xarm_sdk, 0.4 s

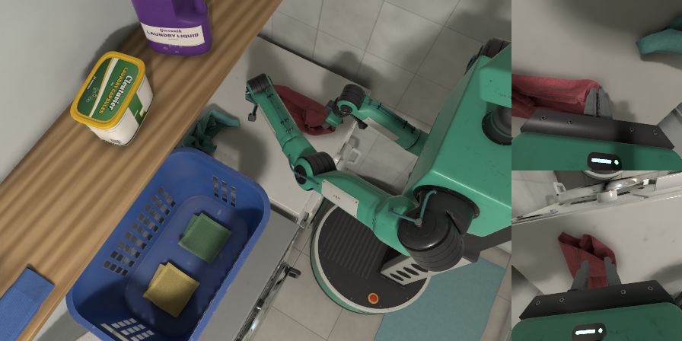R 433 -159 81, 24 -2 -97, 2 100 -1, 29. L 679 -113 40, 4 -18 -98, 100 -1 4, 3. Base. Camera 293 577 1403, 19 -31 -93, -87 -49 -2
right.set_servo_cartesian([432.5, -158.7, 80.8, -179.3, 13.9, 179.1])
right.set_gripper_position(226)
left.set_servo_cartesian([678.6, -113.3, 40.4, 177.8, 10.5, 89.0])
left.set_gripper_position(26)
base.move(0.0, 0.0, 0.0)

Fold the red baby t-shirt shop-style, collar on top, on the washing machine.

right.set_servo_cartesian([431.6, -158.6, 77.4, -179.4, 13.4, 178.8])
left.set_servo_cartesian([678.5, -113.4, 40.2, 177.9, 10.4, 89.0])
left.set_gripper_position(0)
base.move(0.0, -0.2, 0.0)
